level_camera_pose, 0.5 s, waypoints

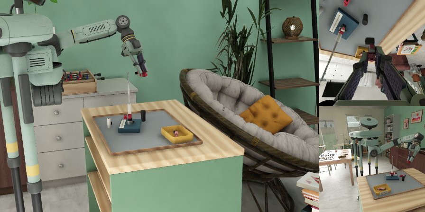R -91 372 1941, 36 84 -41, 75 0 66, 14. Base. Camera 615, -1 27 96, 100 2 0
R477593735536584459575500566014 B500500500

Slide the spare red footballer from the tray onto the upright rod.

R469576714506584446599500511009
